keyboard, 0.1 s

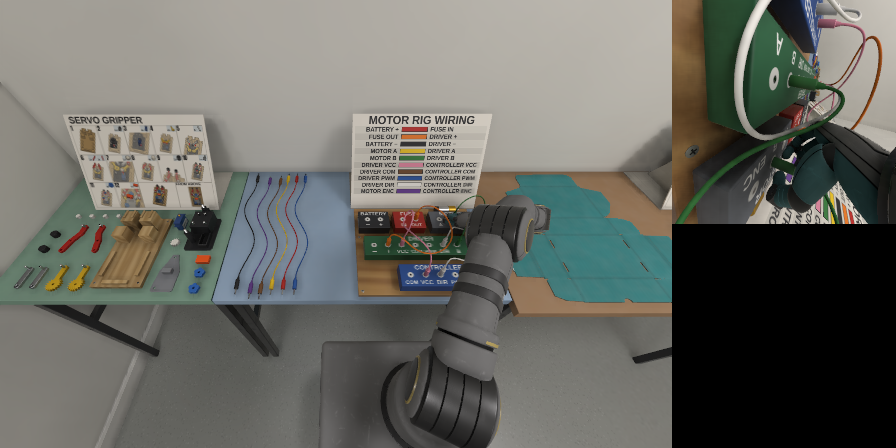R 360 650 540, -15 62 77, -98 0 -20, 10, tips 12 23 90, 15 54 91, 5 37 54. Base. Head 0 52. Camera 703, 0 79 62, 100 0 0

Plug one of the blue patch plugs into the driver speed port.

> r6 s5 z2 thumb 0 1 0
